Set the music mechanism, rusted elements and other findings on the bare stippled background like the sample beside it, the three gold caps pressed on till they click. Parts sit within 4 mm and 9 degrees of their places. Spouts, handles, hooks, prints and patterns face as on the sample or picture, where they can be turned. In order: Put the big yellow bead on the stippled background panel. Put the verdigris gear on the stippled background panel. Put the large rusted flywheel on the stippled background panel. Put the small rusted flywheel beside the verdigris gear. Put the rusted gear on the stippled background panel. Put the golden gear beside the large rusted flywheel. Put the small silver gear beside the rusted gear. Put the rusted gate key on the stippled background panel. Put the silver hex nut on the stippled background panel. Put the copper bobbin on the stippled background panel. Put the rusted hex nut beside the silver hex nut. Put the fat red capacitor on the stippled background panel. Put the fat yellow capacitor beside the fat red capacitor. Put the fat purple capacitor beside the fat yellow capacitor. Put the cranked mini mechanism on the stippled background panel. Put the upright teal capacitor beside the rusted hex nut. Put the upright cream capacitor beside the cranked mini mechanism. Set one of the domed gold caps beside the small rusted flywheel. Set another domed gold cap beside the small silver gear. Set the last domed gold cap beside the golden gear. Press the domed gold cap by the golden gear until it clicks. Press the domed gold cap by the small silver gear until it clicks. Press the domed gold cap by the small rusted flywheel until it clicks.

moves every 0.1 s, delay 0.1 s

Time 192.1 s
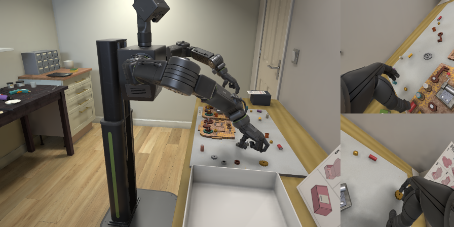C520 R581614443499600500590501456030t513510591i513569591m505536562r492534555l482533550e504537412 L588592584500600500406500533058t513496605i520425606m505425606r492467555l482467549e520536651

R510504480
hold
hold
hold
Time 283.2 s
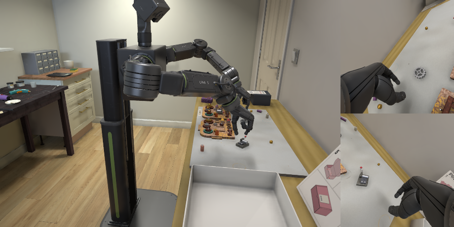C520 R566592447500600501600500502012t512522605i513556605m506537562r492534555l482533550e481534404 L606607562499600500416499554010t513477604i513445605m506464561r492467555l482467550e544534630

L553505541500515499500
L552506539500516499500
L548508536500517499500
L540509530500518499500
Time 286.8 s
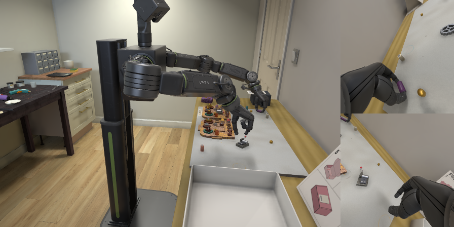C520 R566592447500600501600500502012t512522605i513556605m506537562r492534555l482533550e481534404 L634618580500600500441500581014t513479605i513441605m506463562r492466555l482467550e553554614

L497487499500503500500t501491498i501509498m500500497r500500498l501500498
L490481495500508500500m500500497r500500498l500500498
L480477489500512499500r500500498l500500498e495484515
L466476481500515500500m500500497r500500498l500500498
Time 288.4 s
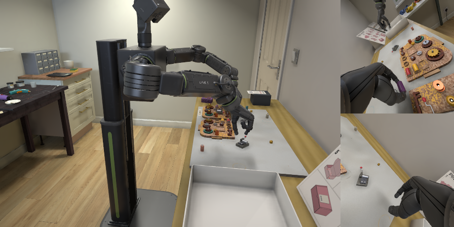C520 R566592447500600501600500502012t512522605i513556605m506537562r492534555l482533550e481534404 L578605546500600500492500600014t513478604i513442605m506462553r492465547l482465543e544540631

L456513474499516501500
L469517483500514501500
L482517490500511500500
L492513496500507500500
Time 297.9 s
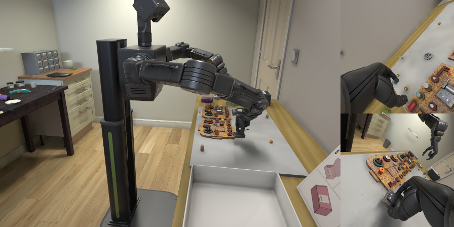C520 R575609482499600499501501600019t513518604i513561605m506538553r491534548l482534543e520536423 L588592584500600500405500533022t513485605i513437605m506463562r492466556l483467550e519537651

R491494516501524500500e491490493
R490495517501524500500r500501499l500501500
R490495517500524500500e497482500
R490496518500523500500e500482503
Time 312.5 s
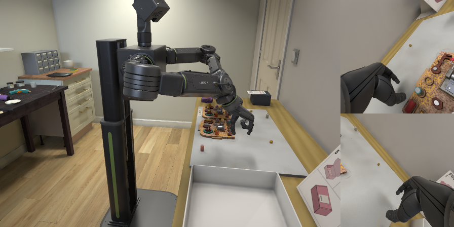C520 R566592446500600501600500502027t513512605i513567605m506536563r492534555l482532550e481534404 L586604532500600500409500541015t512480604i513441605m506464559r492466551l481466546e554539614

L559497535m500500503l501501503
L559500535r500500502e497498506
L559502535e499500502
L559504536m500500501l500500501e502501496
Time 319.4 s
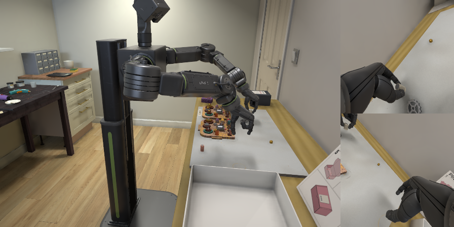C520 R566592447500600501600500502027t513512605i513567605m506536563r492534555l482532550e481535404 L600604533501600500408501540003t513472604i513450605m506462553r492466548l482465543e555538612

L446503465e508502479
L448505466e509503474
L452507470e509505472
Re503499501 L458510474e507507474
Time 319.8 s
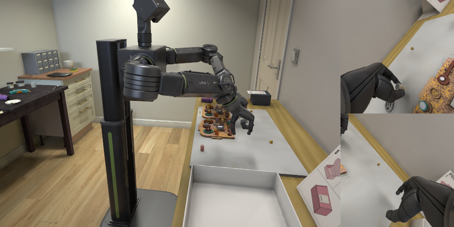C520 R566592446500600501600500502027t513512605i513567605m506536563r492534555l482532550e481534404 L583605521500600500408500540003t513472604i513450605m506462552r492465547l482465543e558539604

L467512480e506510478
L478515487
L487511493
L494507498
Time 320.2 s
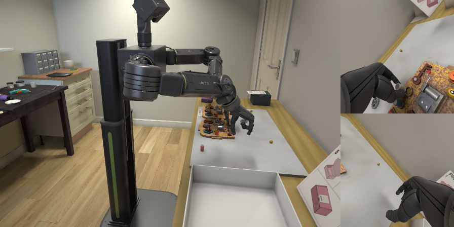C520 R566592446500600501600500502027t513512605i513567605m506536563r492534555l482532550e481534404 L574610516500600500408500540003t513472604i513450605m506462552r492465547l482465543e559542598

hold
hold
L499500501
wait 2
L499501501
L499502501
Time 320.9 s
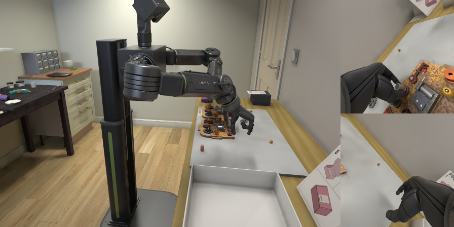C520 R566592446500600501600500502027t513512605i513567605m506536563r492534555l482532550e481534404 L573611515500600500409500540003t513472604i513450605m506462552r492465547l482465543e559543597

L499503501
L499503502
L499503502
L500503501
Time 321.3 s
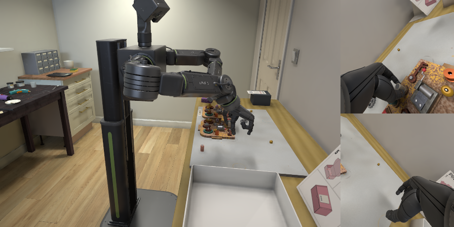C520 R566592446500600501600500502027t513512605i513567605m506536563r492534555l482532550e481534404 L573612516500600500409500540003t513472604i513450605m506462552r492465547l482465543e559544597

L500503501
L499504501
L499504501
hold
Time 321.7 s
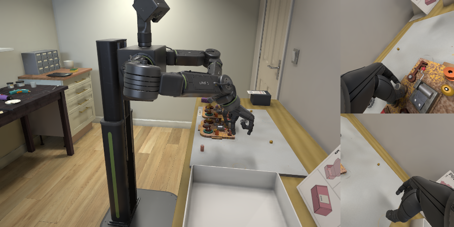C520 R566592446500600501600500502027t513512605i513567605m506536563r492534555l482532550e481534404 L573613516500600500409500540003t513472604i513449605m506462552r492465547l482465543e559545597

hold
hold
hold
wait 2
L499500502
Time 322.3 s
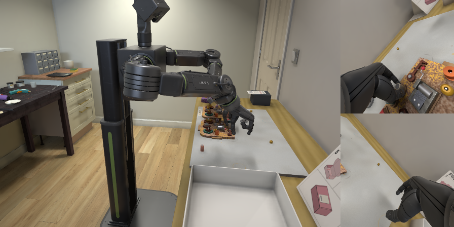C520 R566592446500600501600500502027t513512605i513567605m506536563r492534555l482532550e481534404 L573614515500600500409500540003t513472604i513449605m506462552r492465547l482465543e559545597

hold
hold
hold
Lt501491498i502509497r500499500
Lt500497499i500503499
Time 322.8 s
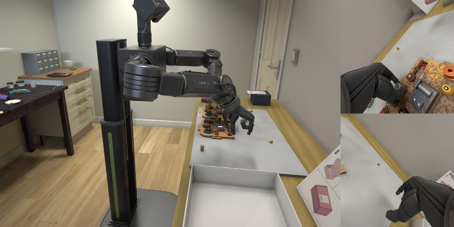C520 R566592446500600501600500502027t513512605i513567605m506536563r492534555l482532550e481534404 L573614516500600500409500540003t513471604i513449605m506462552r492465547l482465543e559545597

Lt500501500i500499500r500501500
Lt500501500r500501500
L499493501t500502500i500499500
L501485500t500503500i500498500
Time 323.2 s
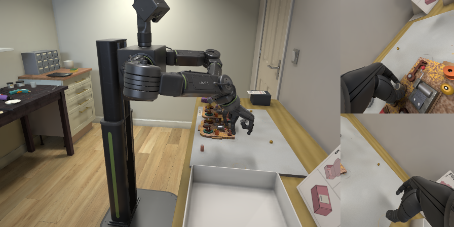C520 R566592446500600501600500502027t513512605i513567605m506536563r492534555l482532550e481534404 L573613516500600500409500540006t513473604i513447606m506462552r492465547l482465543e559545597

L507476495t500506500i500495500m500500502r500500501l500500501
L515474488m500502503r500502502l501502502e502483490
L528479478m500502506r500501505l500502504e503487480
Re501500500 L538486469m500501506r500501504l500501503e504492470
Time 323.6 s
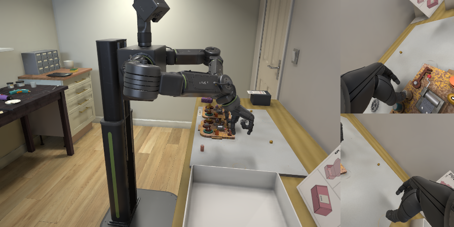C520 R566592447500600501600500502027t513512605i513567605m506536563r492534555l482532550e481534404 L578606512500600500409500540013t513479604i513442606m506464556r492467550l482467545e560540595

L545495464m499500505e504501463
L547499462m499499504r500500502l500500501e503505459
L547505463m500500502l500500501e501512455
L547508463m500499501r499500503l500500503e498513453
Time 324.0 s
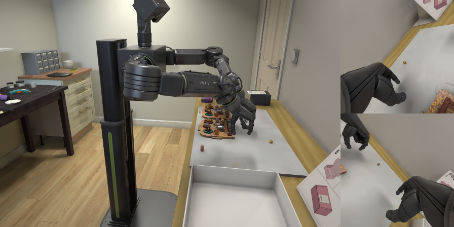C520 R566592446500600501600500502027t513512605i513567605m506536563r492534555l482532550e481534404 L591605501499600500409499541014t513479604i513442606m505464561r492467553l482467547e561540585

L544511465m500499501
L541512468
L533513474
L525512481
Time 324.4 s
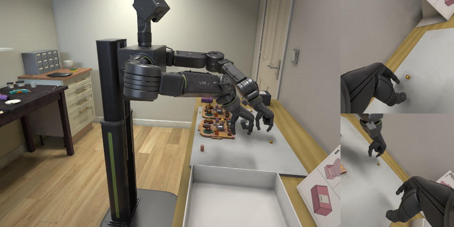C520 R566592446500600501600500502027t513512605i513567605m506536563r492534555l482532550e481534404 L608609487499600500409499541014t513479604i513442606m505463562r491467555l482467550e558546566

L514508489
hold
L501501500
hold
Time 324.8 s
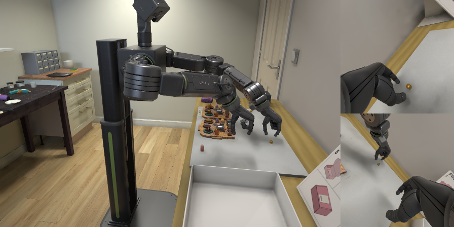C520 R566592446500600501600500502027t513512605i513567605m506536563r492534555l482532550e481534404 L611611484500600500409500541014t513479604i513442606m505463562r491467555l482467550e557549560

hold
L500502497e497509493
L500504494e495512490
L500508493e494515487
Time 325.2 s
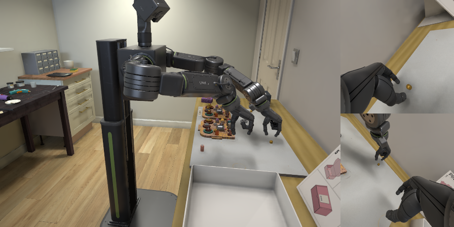C520 R566592446500600501600500502027t513512605i513567605m506536563r492534555l482532550e481534404 L612612483500600500409500540014t513479604i513442606m505463562r491467555l482467550e556551559

L499510494e494514488
L499512497e494515491
L499512499e495514493
L499511501e496512495
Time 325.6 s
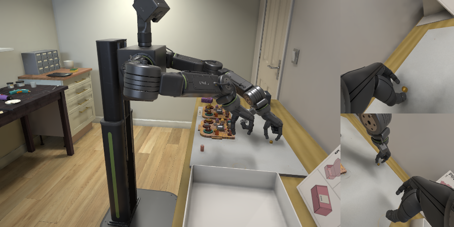C520 R566592446500600501600500502027t513512605i513567605m506536563r492534555l482532550e481534404 L612616481500600500409500540014t513479604i513442606m505463562r491467555l482467550e554556556

L499509501e496511496
hold
hold
hold
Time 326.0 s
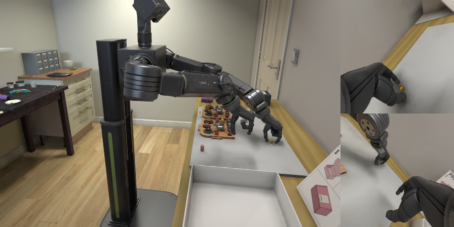C520 R566592446500600501600500502027t513512605i513567605m506536563r492534555l482532550e481534404 L612618481500600500409500540014t513479604i513442606m505463562r491467555l482467550e554558556

Lt500498500i500503500
Lt500495500i500506500
hold
Lt499496500i500507499
Lt500496500i501508499
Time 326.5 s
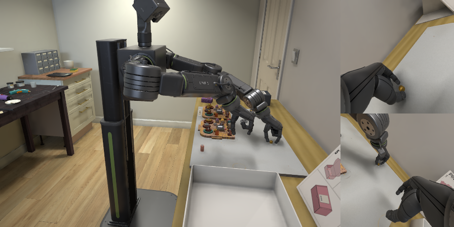C520 R566592446500600501600500502027t513512605i513567605m506536563r492534555l482532550e481534404 L612618481500600500409500540009t513475604i513444606m505463562r491467555l482467550e554558556

Lt500496500i501507499
Lt500496500i501506500
Lt500498500
Lt500497499i500506498
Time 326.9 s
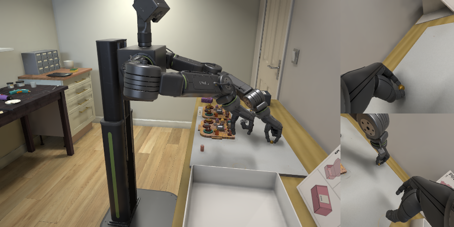C520 R566592446500600501600500502027t513512605i513567605m506536563r492534555l482532550e481534404 L612618481500600500409500540003t513472605i513449606m505463562r491467555l482467550e554558556

Lt501492497i502510496m500500497r500500498l501500498
hold
L498494502t501490497i502510497r500500497
L496488502m500500497l501500498e501500505
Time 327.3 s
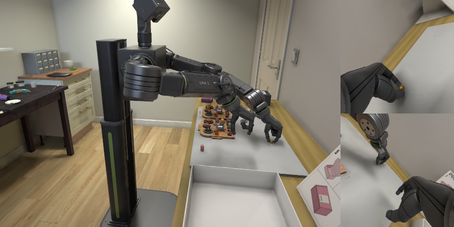C520 R566592446500600501600500502027t513512605i513567605m506536563r492534555l482532550e481534404 L612618481500600500409500540002t513471604i514450605m505463560r491467554l482467548e554558556

L491479504t501492498i501508497r500500498e505497512
L482474507t500495499i500506498m500500497r500500498l500500498e508495521
L468472512t500496499i500505498r500499498
L455473517t500494499l500499499e512486537
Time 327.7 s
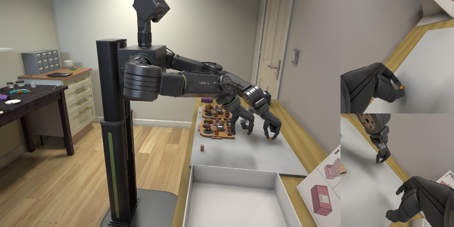C520 R566592446500600501600500502027t513512605i513567605m506536563r492534555l482532550e481534404 L609612482500600500409500540002t513472604i513451605m505463557r491467551l482467546e556556563

L445477520t501493498i501506498e510485539
L438482522t501492498i501507498r500499499e508483534
L435486523i501508498m500500499l500500499e506478529
L434489524t501491497i501509497m500500498r500499498e505466522
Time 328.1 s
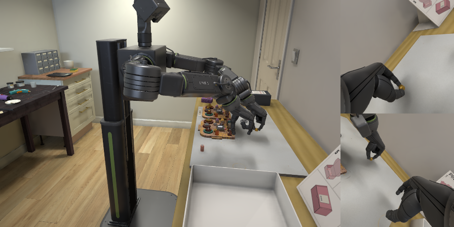C520 R566592446500600501600500502027t513512605i513567605m506536563r492534555l482532550e481534404 L591604489501600499409501540002t513471605i513450605m505463556r492466550l482466545e560551576

Re501500500 L433493524i501510497l500499498e503459514
L433496524m500499498r500499498e501455506
L434500524t501491497e498454496
L437503523e495454487
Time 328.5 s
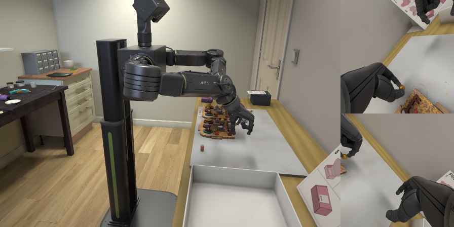C520 R566592446500600501600500502027t513512605i513567605m506536563r492534555l482532550e481534404 L568602497501600499409501541002t513471604i513451606m505462554r492464548l482465543e560537579

L443507521e494459483
L451510519e492468477
L465513514e495484482
L477515510e498497487
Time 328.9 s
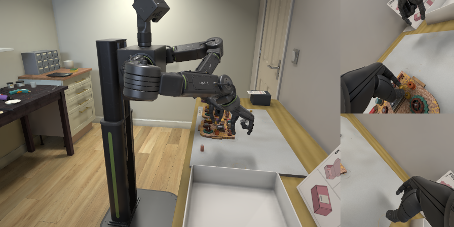C520 R566592446500600501600500502027t513512605i513567605m506536563r492534555l482532550e481534404 L550604503501600499409501541002t513471604i513451606m505462553r492464547l482465543e558525573

L488511506
L494506503t501494498i501507498
Lt501496499i501505499m500501501r500500501l500501501
Lm500501502r500501502l501501502
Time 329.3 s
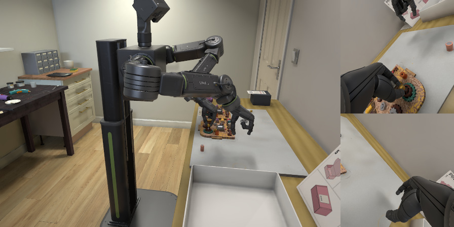C520 R566592446500600501600500502027t513512605i513567605m506536563r492534555l482532550e481534404 L546608505500600500409500540002t513471604i513450606m505462553r492464547l482465543e558526571

Lm500501503
Lt500495499r500500502
L499500502
L499501502
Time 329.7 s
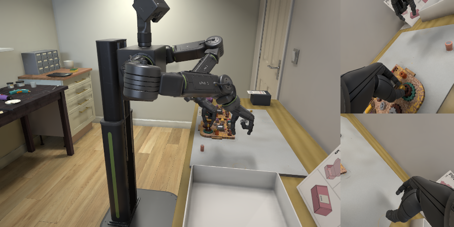C520 R566592446500600501600500502027t513512605i513567605m506536563r492534555l482532550e481535404 L546608505500600500409500540002t513472605i513450606m505463556r492465550l482466545e558526571

L499503502
L499503501
L499503501
L499503501
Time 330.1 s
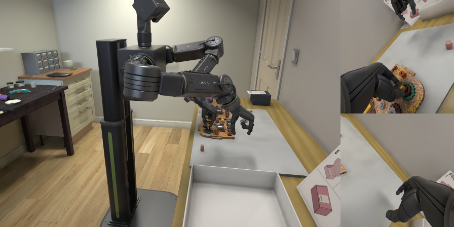C520 R566592446500600501600500502027t513512605i513567605m506536563r492534555l482532550e481535404 L546609505500600500409500540002t513471605i513450606m505463556r492465550l482466545e558527571

L499504501
L499505501
L499504501
hold
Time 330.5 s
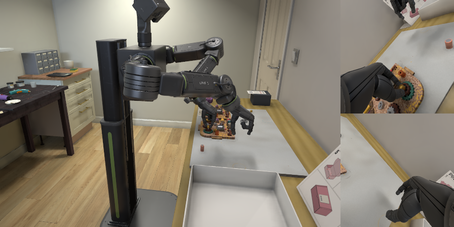C520 R566592446500600501600500502027t513512605i513567605m506536563r492534555l482532550e481535404 L546611505500600500409500540002t513471605i513450606m505463556r492465550l482466545e559528571

hold
hold
Lt500498499i500503499
L499501501t500501500i500501500
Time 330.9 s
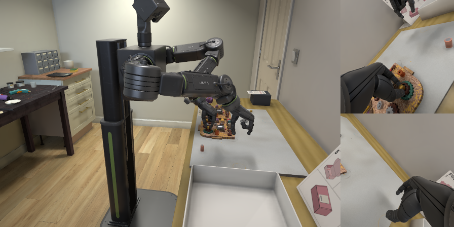C520 R566592446500600501600500502027t513512605i513567605m506536563r492534555l482532550e481535404 L546611505500600500409500540002t513471605i513450606m505463556r492465550l482466545e559529570

Li500499500
L499499502t500502500i500498500
L500492502t500502500i500498500
L501484504t500503500i500497500
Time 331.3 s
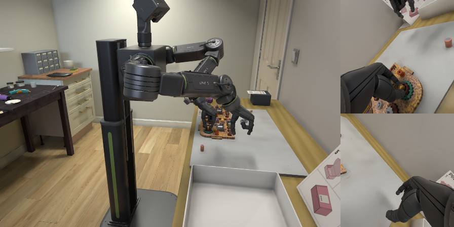C520 R566592446500600501600500502027t513512605i513567605m506536563r492534555l482532550e481535404 L546611505500600500409500540005t513473605i513448606m505463556r492465550l482466545e559528571

L508479515t500507500i499492499m500500502r500500502l500500501e499481521
L517479529t500505500i499494499m500501503e498479537
L526484544m500500504l500500501e497480555
L532489553t500501500i500499500m500501503r500500502l500500501e494485566
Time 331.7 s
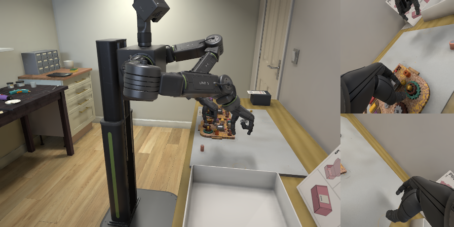C520 R566592446500600501600500502027t513512605i513567605m506536563r492534555l482532550e481534404 L548605509500600500409500540013t513478605i513442606m505463558r492465552l482466546e558524577

L535494557m500500502l500500501e489490568
L535496557m500500502l500500501e485495570
L535498557r500500501l500500501e481509574
L535499557i500501500l500500501e476523578
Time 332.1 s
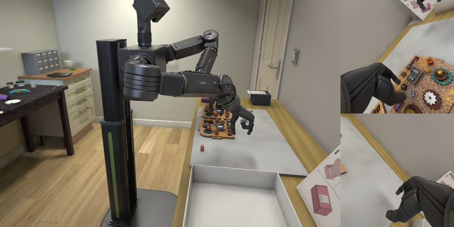C520 R566592447500600501600500502027t513512605i513567605m506536563r492534555l482532550e481535404 L561603529500600499409500541014t513479605i513441606m505464562r492465554l482466547e554520606

L535501559r500501501l500500501e470531576
L535502559l500500501e465531569
L535503559e463526558
L535503558r500501501l501501502
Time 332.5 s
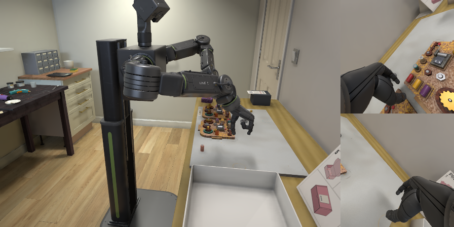C520 R566592447500600501600500502027t513512605i513567605m506536563r492534555l482532550e481535404 L574603549499600499409500541014t513479605i513442606m505464562r492466555l482466548e543530631

L535504558e466515538
L535505558l500501501e470513529
L536506558e473514524
L535506557e478513518
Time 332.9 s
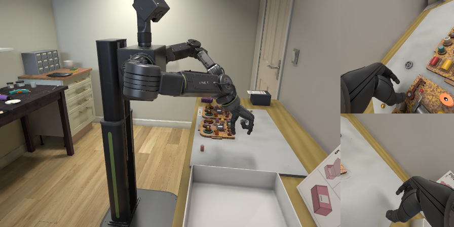C520 R566592447500600501600500502027t513512605i513567605m506536563r492534555l482532550e481535404 L586605568499600499409500541014t513479605i513442606m505464562r492467556l482467550e532535643

L534507555
L531508551
L523513539
L514515525
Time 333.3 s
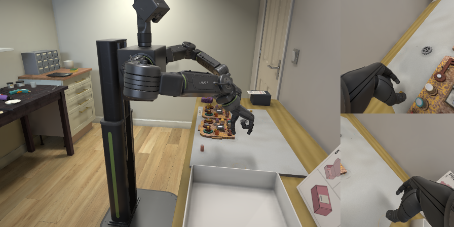C520 R566592447500600501600500502027t513512605i513567605m506536563r492534555l482532550e481535404 L598607586499600499409500541014t513479605i513442606m505464562r492467556l482467550e527538647

L506513512
hold
hold
hold
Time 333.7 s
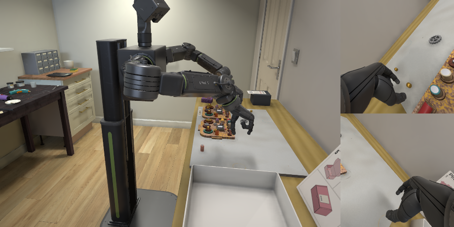C520 R566592447500600501600500502027t513512605i513567605m506536563r492534555l482532550e481535404 L601611591500600500409500540014t513479605i513442606m505464562r492467556l482467550e527539646

hold
hold
L499499499
L499499498
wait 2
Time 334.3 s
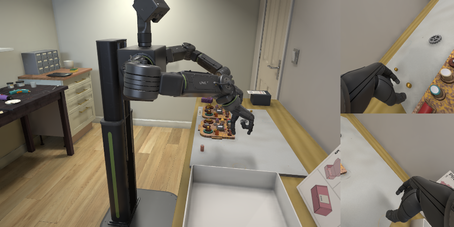C520 R566592447500600501600500502027t513512605i513567605m506536563r492534555l482532550e481535404 L601611591500600500409500540014t513479605i513442606m505464562r492467556l482467550e528539646

hold
L500501496
L501504493
L502508491
L501511492
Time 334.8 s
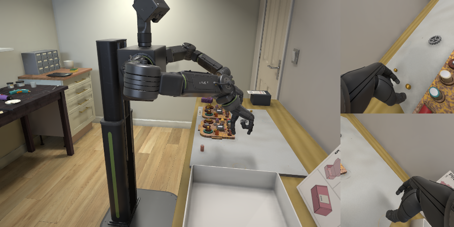C520 R566592447500600501600500502027t513512605i513567605m506536563r492534555l482532550e481535404 L601612590500600500409500540014t513479605i513442606m505464562r492467556l482467550e529539646

L500512495
L499513497
L499511499
L499508500
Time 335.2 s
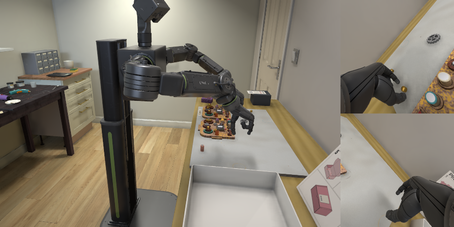C520 R566592447500600501600500502027t513512605i513567605m506536563r492534555l482532550e481535404 L602617587500600500409500540014t513479605i513442606m505464562r492467556l482467550e531541644

L499505500
hold
hold
L499500501
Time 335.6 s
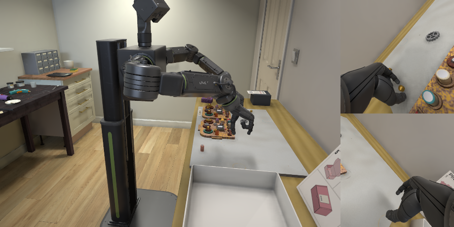C520 R566592447500600501600500502027t513512605i513567605m506536563r492534555l482532550e481535404 L602618587500600500409500540014t513479605i513442606m505464562r492467556l482467550e532541643

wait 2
Lt500497500i500503500
Lt500495500i500506500
Lt500495500
Lt500495500i500507500
Lt500495500i501508499
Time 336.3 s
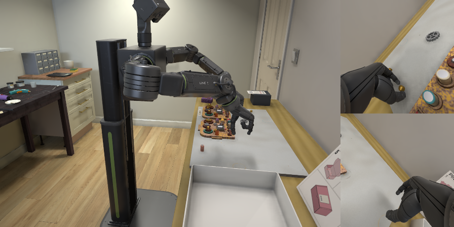C520 R566592447500600501600500502027t513512605i513567605m506536563r492534555l482532550e481535404 L602618587500600500409500540008t513475605i513444606m505464562r492467556l482467550e532541643

Lt500495500i501509499
Lt500495500i501509499
Lt500498499i501505499
Lt501494498i502509497m500500499r500499499l501500499
